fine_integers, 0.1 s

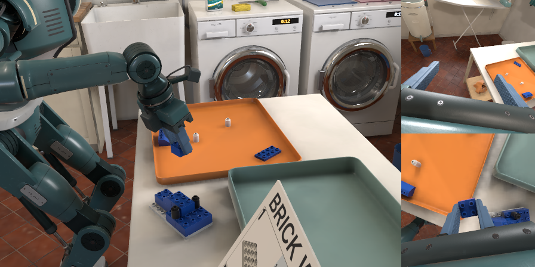R 456 -406 101, 27 21 -94, 62 -78 0, 31. L 442 282 379, 82 -29 -50, -35 -93 -4, 110. Base. Camera 494 -1158 510, 1 89 -46, 100 -3 -5
45618,-40578,10069,-28196,-9910,-5021,3067,44156,28179,37866,25491,-4963,14905,11000,0,0,0

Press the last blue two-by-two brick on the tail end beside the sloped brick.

45271,-41288,10069,-29119,-7729,-5179,0,44159,28183,37861,25494,-4962,14904,11000,3,2,2
